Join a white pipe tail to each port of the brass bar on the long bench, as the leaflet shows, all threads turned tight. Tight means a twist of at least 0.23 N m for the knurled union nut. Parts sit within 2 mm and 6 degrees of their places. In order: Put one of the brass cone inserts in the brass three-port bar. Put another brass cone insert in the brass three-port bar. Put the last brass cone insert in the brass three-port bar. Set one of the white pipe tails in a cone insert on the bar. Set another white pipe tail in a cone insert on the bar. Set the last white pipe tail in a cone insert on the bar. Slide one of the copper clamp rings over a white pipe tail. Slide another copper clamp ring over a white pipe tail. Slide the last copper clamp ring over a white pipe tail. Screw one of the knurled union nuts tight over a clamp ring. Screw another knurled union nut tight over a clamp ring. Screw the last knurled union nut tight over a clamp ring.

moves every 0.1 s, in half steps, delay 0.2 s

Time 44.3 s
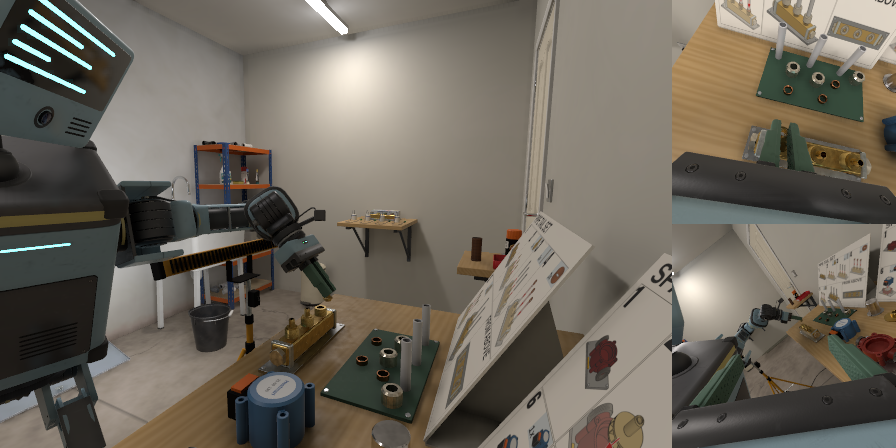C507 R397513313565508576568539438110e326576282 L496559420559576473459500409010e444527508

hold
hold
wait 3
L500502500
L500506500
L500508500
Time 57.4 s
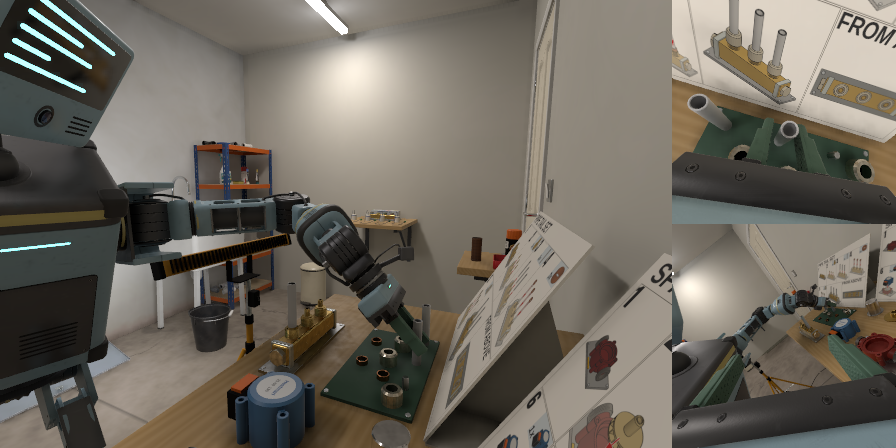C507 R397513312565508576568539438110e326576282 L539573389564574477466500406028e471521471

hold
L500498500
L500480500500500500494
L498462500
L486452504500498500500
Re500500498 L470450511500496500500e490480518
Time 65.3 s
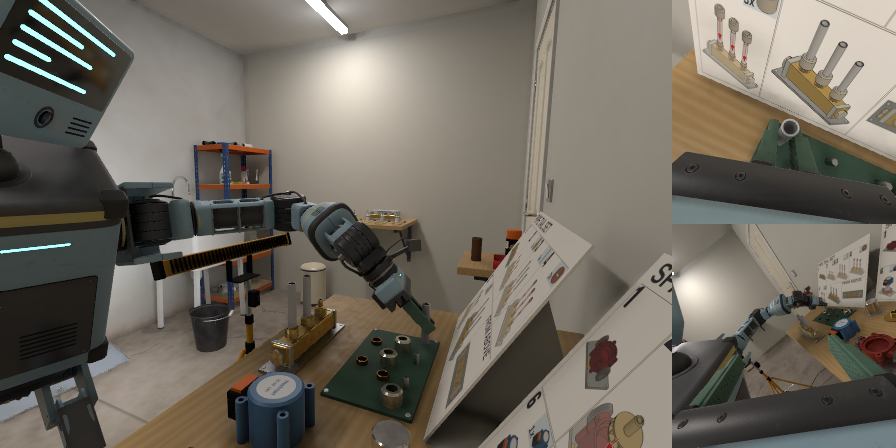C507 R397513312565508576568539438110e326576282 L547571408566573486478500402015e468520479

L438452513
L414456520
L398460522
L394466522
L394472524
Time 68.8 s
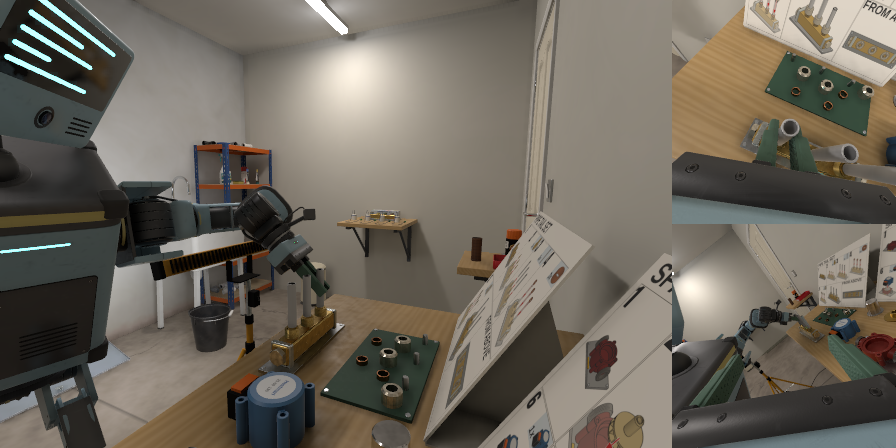C507 R397513312565508576568539438110e326576282 L495558420566573486478500402015e449525504

hold
hold
L500490500
L500472500
L500454500
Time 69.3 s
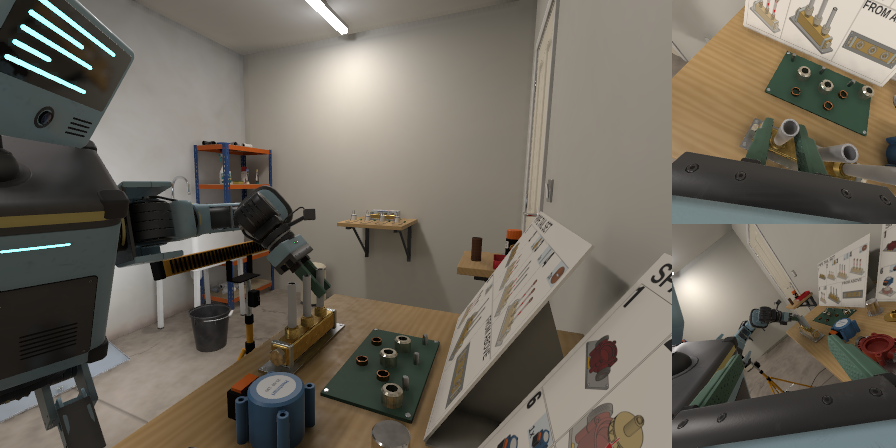C507 R397513312565508576568539438110e326576282 L495558420566573486478500402029e449525504

L500444500
L510452498500502500500
L526468494500506500500
L544482487500514502500
L558492483500526502500
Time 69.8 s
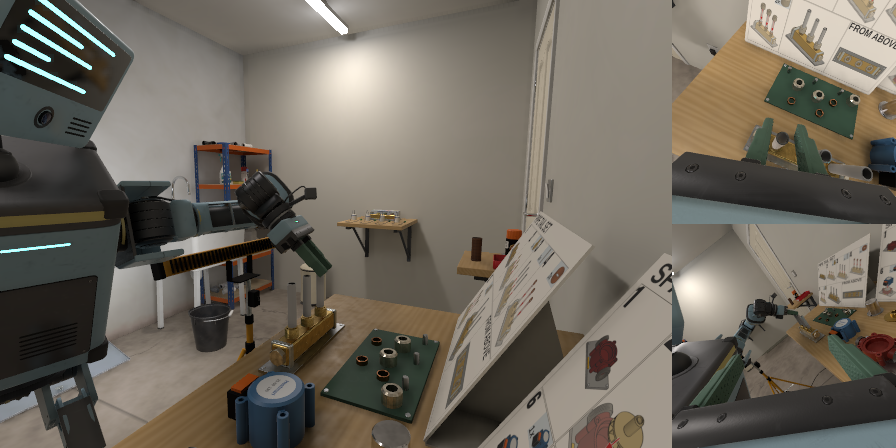C507 R397513312565508576568539438110e326576282 L496546420566573485477500403029e450523503

L562502483500534500500
L558508485500536500500
L552514485500536502500
L548520485502536502500
L544528487502538502500
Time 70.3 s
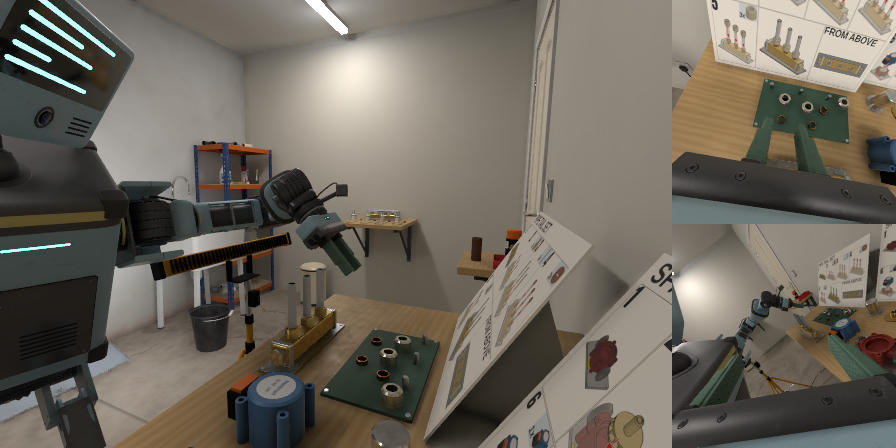C507 R397513313565508576568539438110e326576282 L511546415559575468453500412029e451523502

L538534489500538500500
L530542493500536500500
L520550498502536500500
L506558502502536500500
L492564504502534500500
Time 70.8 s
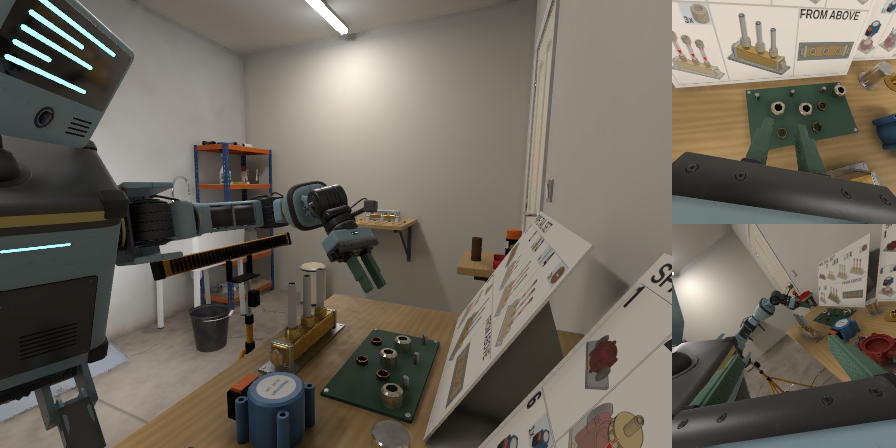C507 R397513313565508576568539438110e326576282 L521555412544576452426500433029e452523501

L486558506502528500500
L484546506500520500500
L488530506500510500500
hold
L498502500
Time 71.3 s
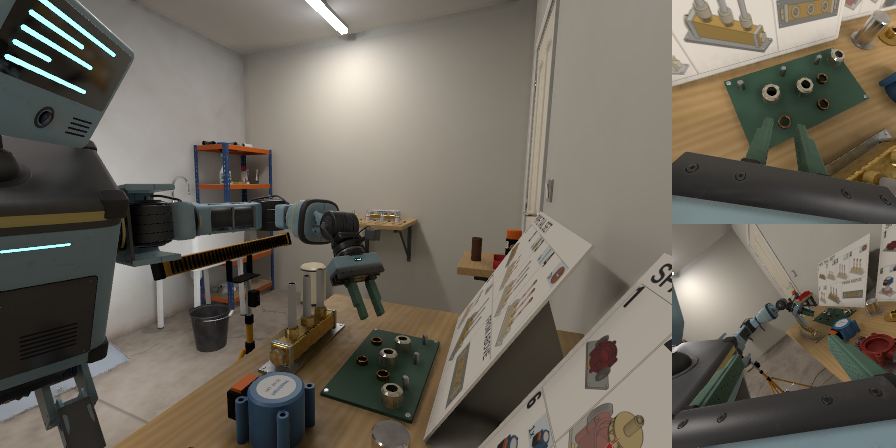C507 R397513312565508576568539438110e326576282 L519569414530576443412500453029e451525502

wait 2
L500500500
hold
L502506496
L506514488
L510524480
L512532476
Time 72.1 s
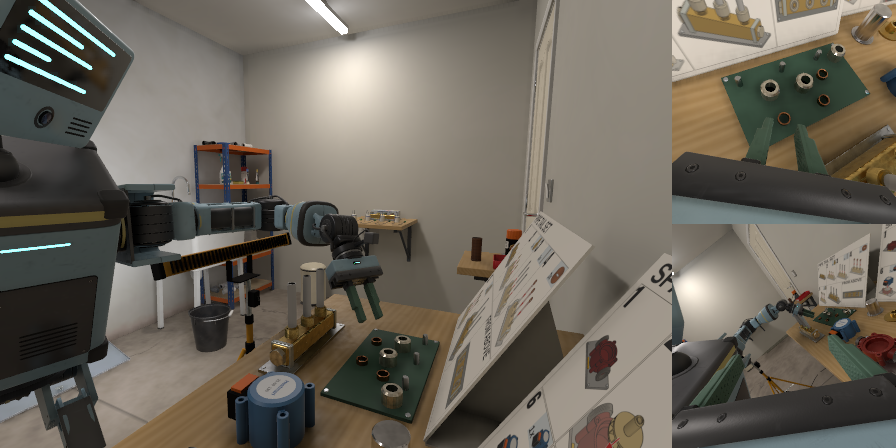C507 R397513313565508576568539438110e326576282 L518571414530577443411500454029e451525502

L512534476
L510526480
L506516488
L502506496
hold
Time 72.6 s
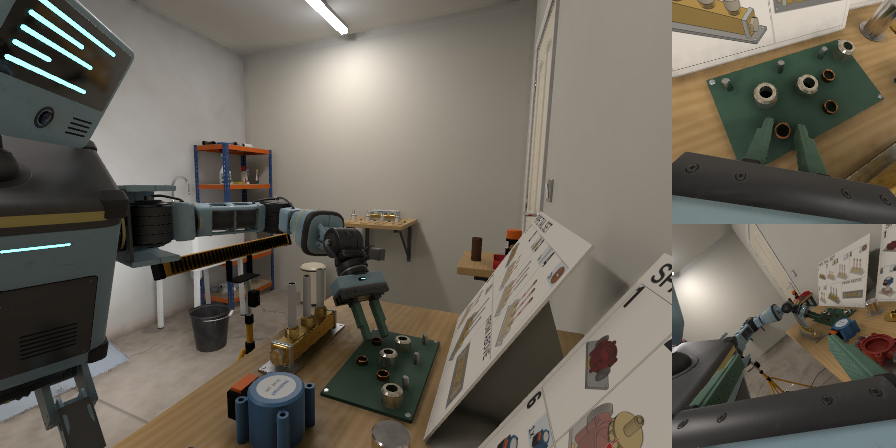C507 R397513312565508576568539438110e326576282 L521578408530577443411500454029e455525497

hold
L500500500500500500481
hold
hold
hold
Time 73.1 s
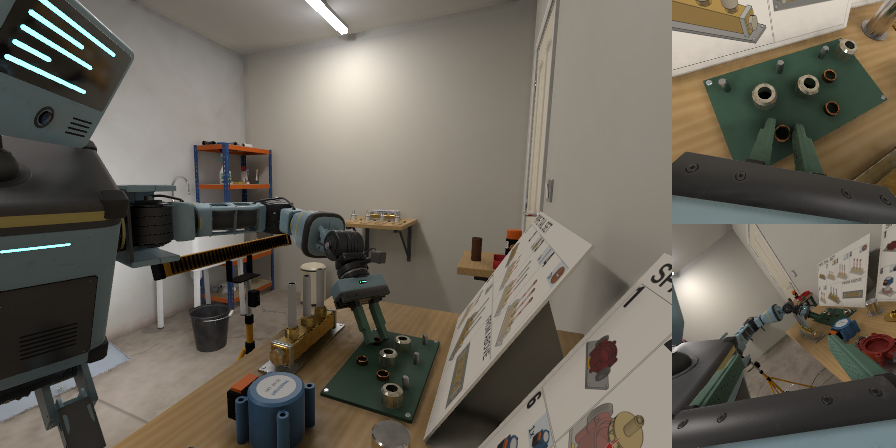C507 R397513312565508576568539438110e326576282 L521579407530577443411500454020e456525497

L500490500
L500472500
L498446500502498502500
L496422500506494504500
L490406498508492506500
L484400496510492506500
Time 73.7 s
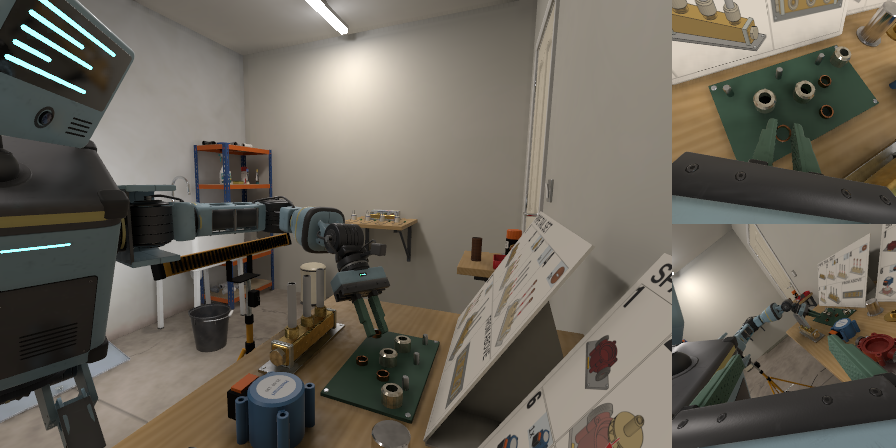C507 R397513313565508576568539438110e326576282 L521573407530577444412500453019e455525497

L474402492512490506500
L464406489512488508500
L450416483510488508500
L436428477512488508500e516472474
L421450471512488510500
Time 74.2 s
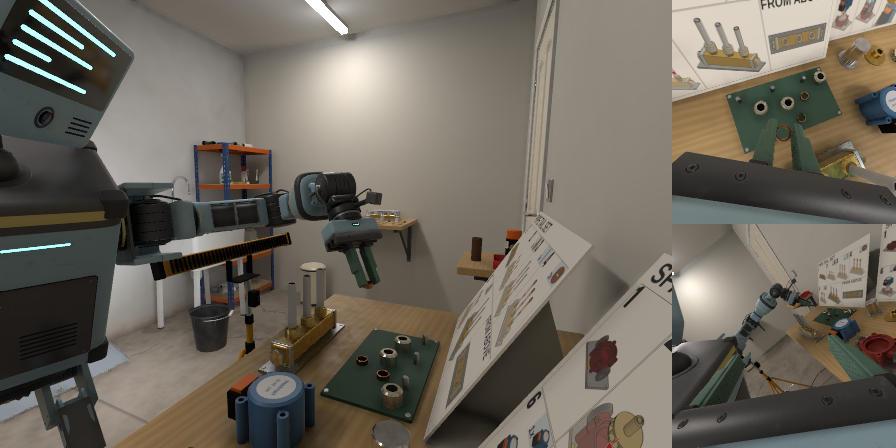C507 R397513313565508576568539438110e326576282 L515547406530583454416500445019e458521493

L409474468510488510500
L407502466508490508500
L411520466508492508500
L427530471506494506500
L452532481504496504500
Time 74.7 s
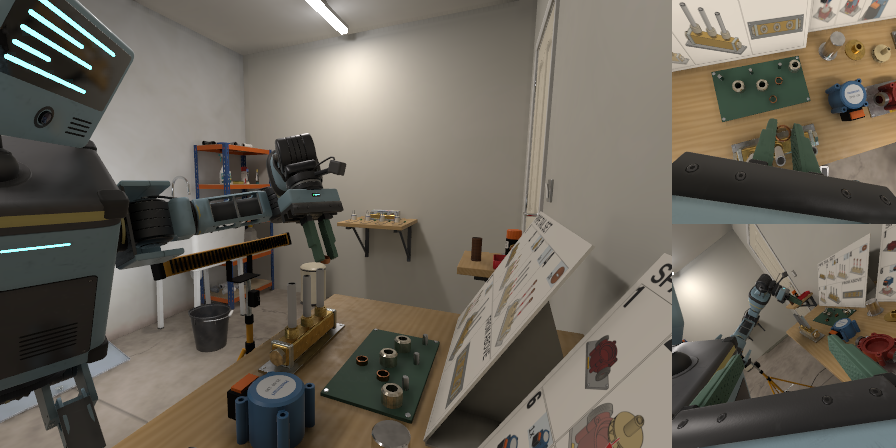C507 R397513312565508576568539438110e326576282 L494536399529589466423500437019e462515487

L476524490
L490512496500500502500
hold
hold
hold
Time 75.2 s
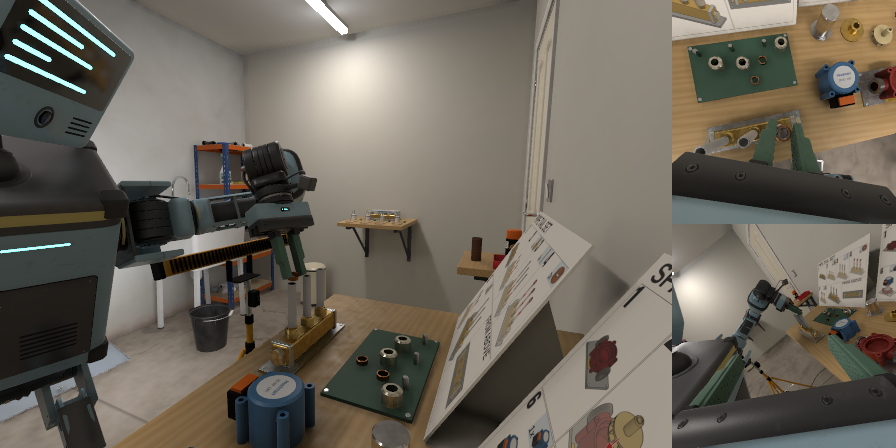C507 R397513313565508576568539438110e326576282 L482543394527591470425500434019e464515484

hold
L502504498
L502510496
L502510496
L500506500
L498502504
L494502506498500500500
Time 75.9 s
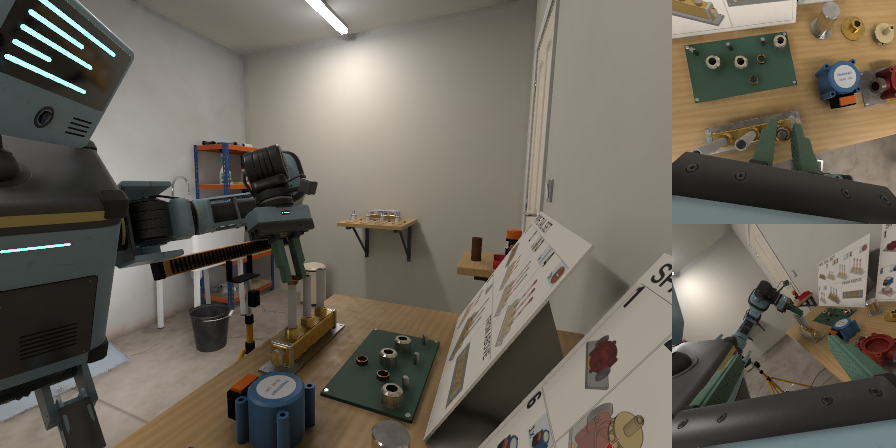C507 R397513312565508576568539438110e326576282 L483544394527591470425500434019e464516484

L496500504492500494500
L498502502486500486500
L500502502484500484500
L500502502484500484500
L500500500488500490500
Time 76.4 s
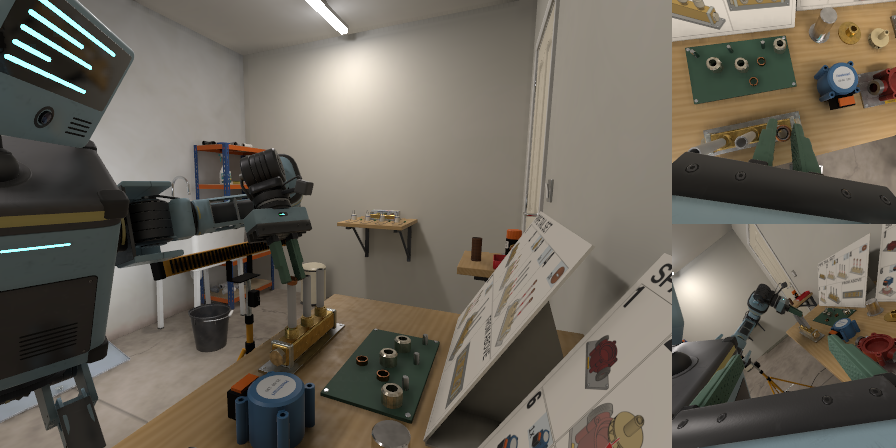C507 R397513312565508576568539438110e326576282 L482545395531588465425500434019e462517488

hold
hold
L500504498494500494500
L500508498488500488500
L500518500490500490500
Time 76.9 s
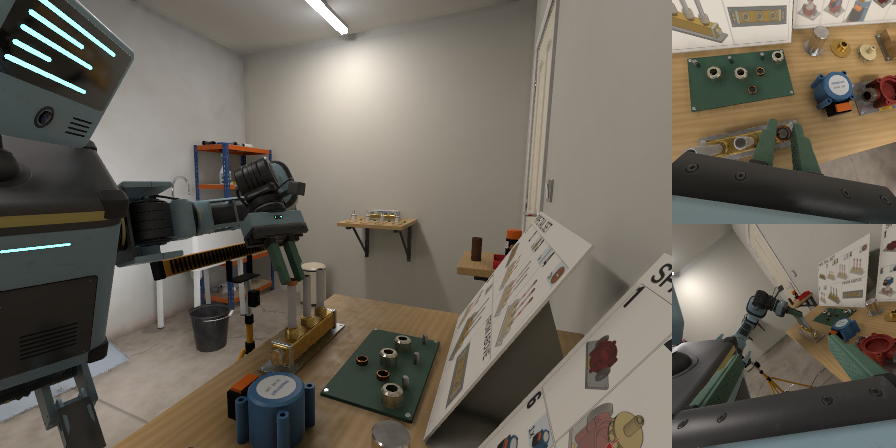C507 R397513312565508576568539438110e326576282 L482545395537582457425500434019e459519492

L500528502494500494500
L500542500
L500550500
L500554500
L498552500
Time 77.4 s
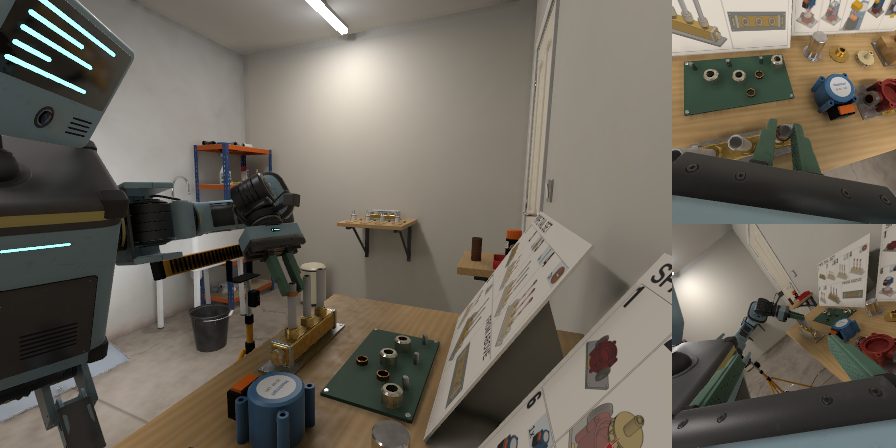C507 R397513312565508576568539438110e326576282 L482551395543576452425500434019e456522497

L500544500
L500534500
L500518500
hold
L500500500
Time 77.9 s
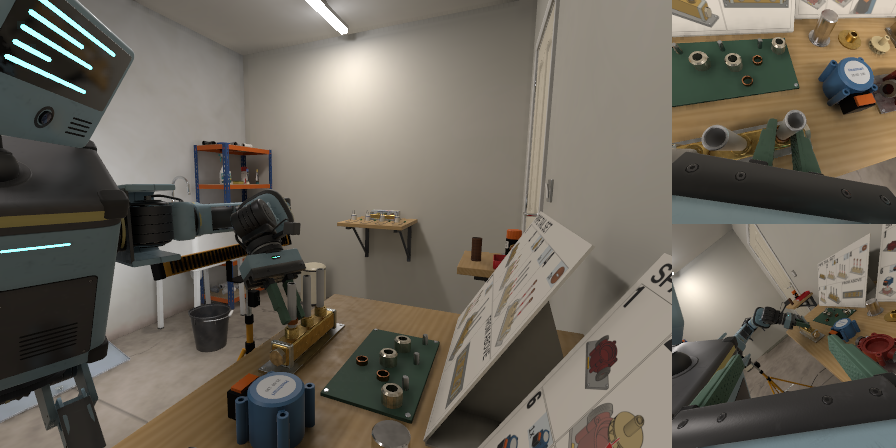C507 R397513312565508576568539438110e326576282 L482563394542577452425500434019e455524498

hold
L500500500500500500510
hold
hold
hold
L500496500
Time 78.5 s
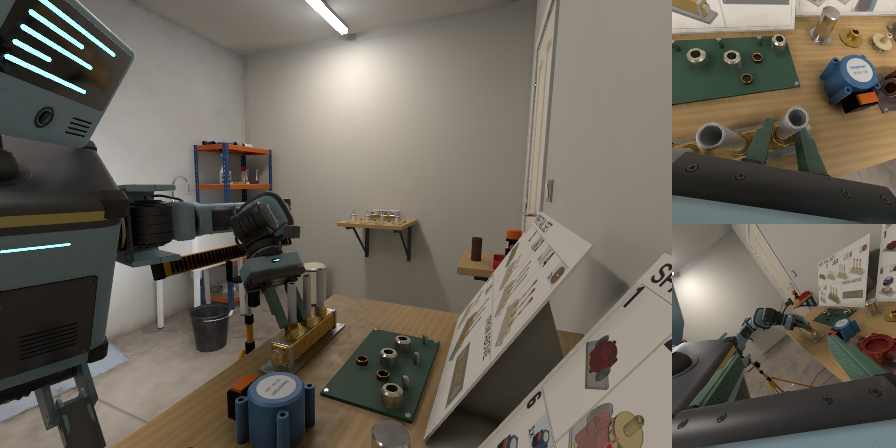C507 R397513312565508576568539438110e326576282 L482564394542577452425500434029e455524498

L500478500
L500456500
L500430500
L502414500
L510422500502498502500
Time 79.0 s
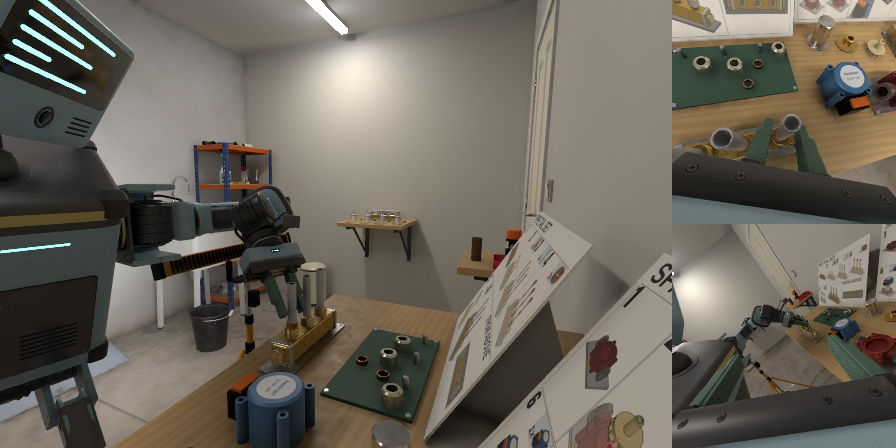C507 R397513312565508576568539438110e326576282 L481558395542577452425500434029e455523498

Re500500500 L520448498504494504500e518478478
L542486495508486510500
L560518493512480514500
L562542495516476518500
L558548495518474520500
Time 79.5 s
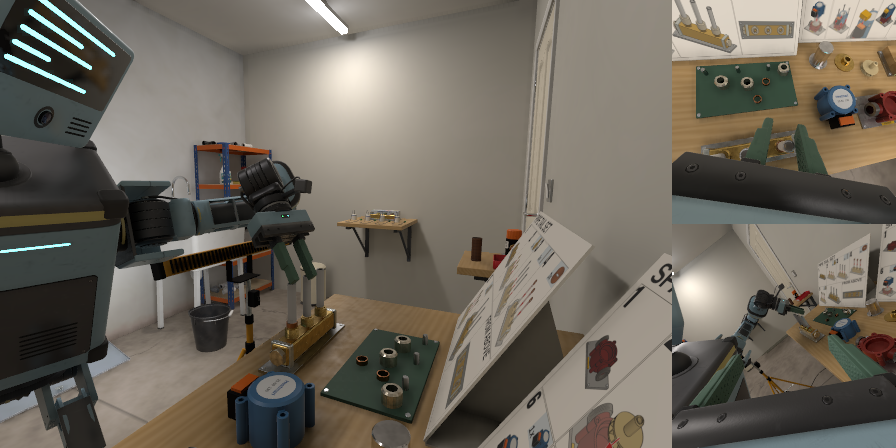C507 R397513313565508576568539438110e326576282 L488544394542581458430499429029e459519493

L554552495516472522500
L550554495514472522500
L548560497512472522500
L546560495512474520500
L538554495508482514500
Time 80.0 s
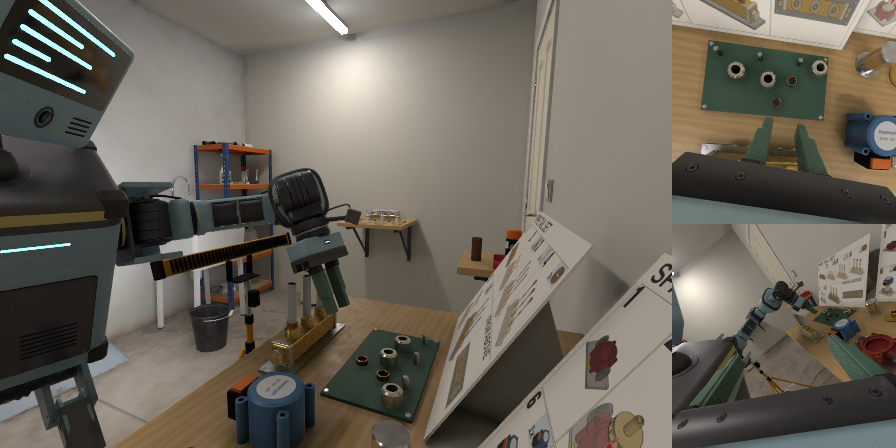C507 R397513312565508576568539438110e326576282 L503558392532593481449500414029e467517478

L526542496504490508500
L512522498
L504506498500498500500
L500500500
hold
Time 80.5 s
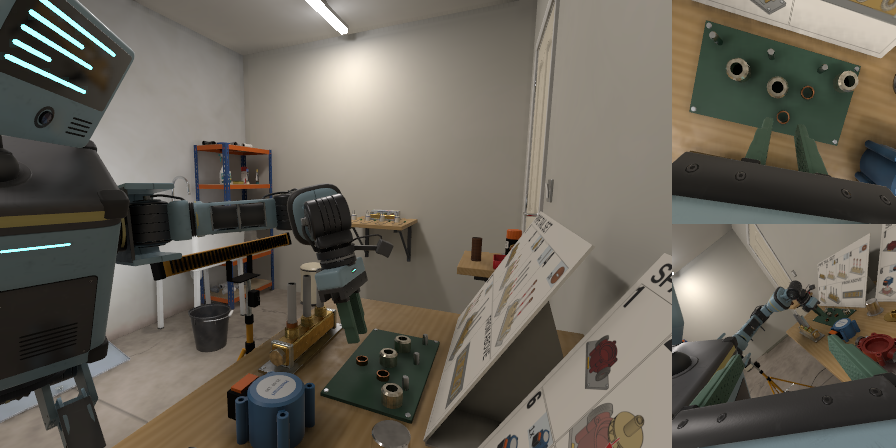C507 R397513313565508576568539438110e326576282 L510569391525596489460500408029e471520470

hold
L502512498
L506524498
L510536496e502504496
L512542496
L510538496
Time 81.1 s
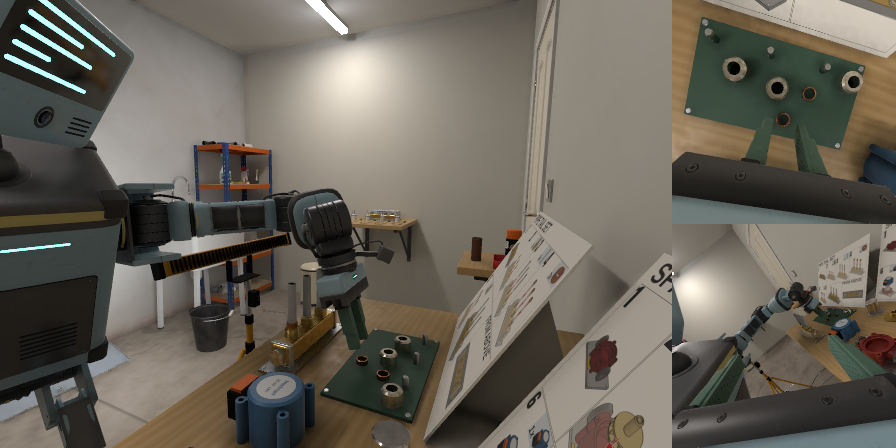C507 R397513312565508576568539438110e326576282 L511572391525596490460500408029e472521469

L506528498
L504514500
hold
hold
hold
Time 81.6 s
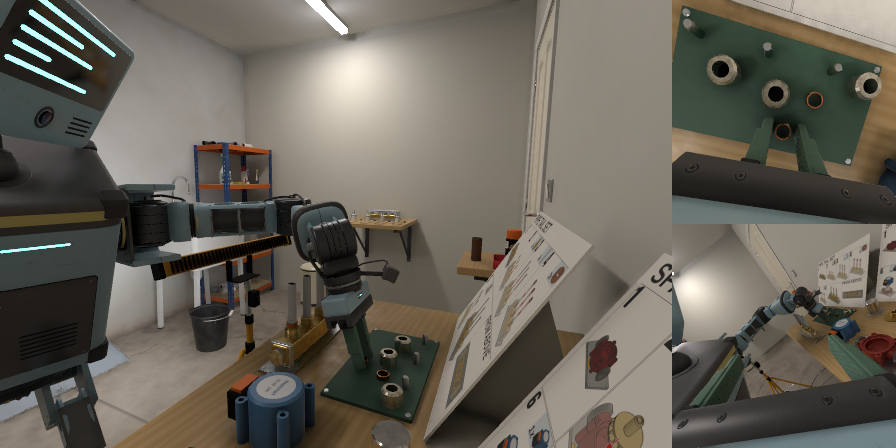C507 R397513312565508576568539438110e326576282 L513580390525596489460500408029e472522468

L500500500500500500480
hold
hold
hold
L500490500
L498472500500500502500
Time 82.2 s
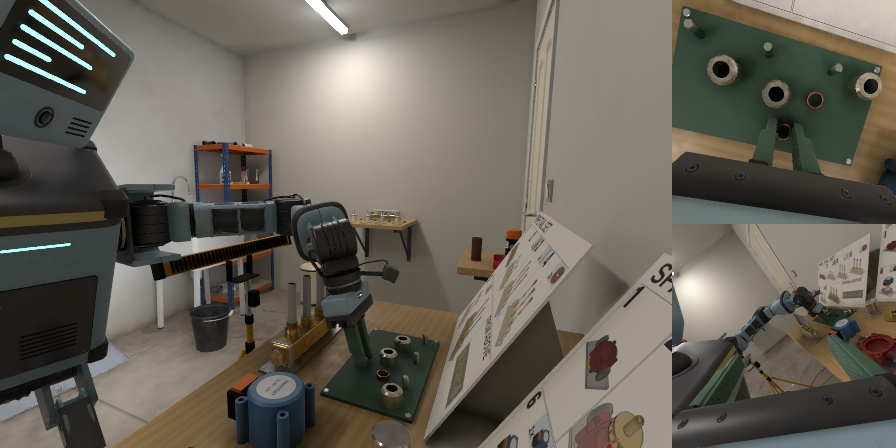C507 R397513312565508576568539438110e326576282 L513580390525596489460500408019e472522468

L490448506502500506500
L480426514504500510500
L468412523506498514500
L457410531506498518500
L447414537508498520500e490466514
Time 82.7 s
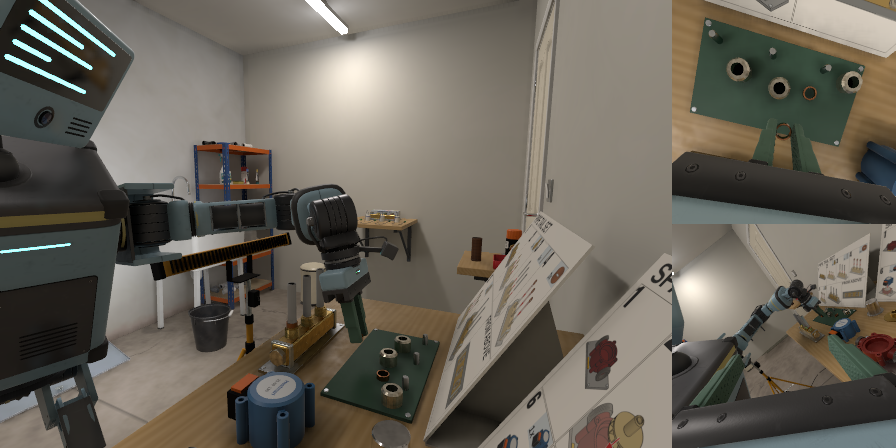C507 R397513312565508576568539438110e326576282 L510567392520598491461500408019e472519468

L443420541508498520500
L439428541508498520500
L439442543506498518500
L449462537504500512500
L464488525504500506500
